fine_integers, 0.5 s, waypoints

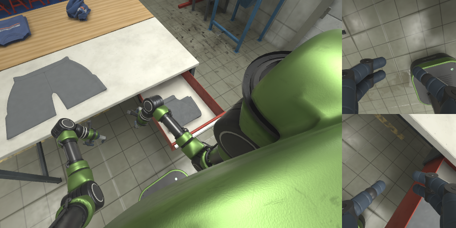R 526 -94 864, 60 13 -79, 60 -72 34, 42, tips 0 -30 146, 12 29 147, -12 29 147. L 551 173 796, 4 7 -100, -42 -90 -8, 41, tips 0 30 146, 12 -28 147, -12 -28 147. Base. Head -34 62. Camera 87 -36 1661, 38 -26 -89, -56 -83 0
52572,-9443,86422,26347,11164,9577,4190,0,-3020,14552,1152,2880,14661,-1152,2880,14658,55085,17307,79602,-29919,6626,-328,4115,0,2992,14555,1152,-2833,14661,-1151,-2833,14661,0,0,0,-5937,10854

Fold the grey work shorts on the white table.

41822,10117,86469,29215,10131,5072,4157,0,-3003,14552,1151,2899,14616,-1151,2860,14659,59206,29874,83724,-30826,-709,-82,4161,0,2975,14523,1151,-2870,14668,-1151,-2870,14668,3,4,0,-5937,10854
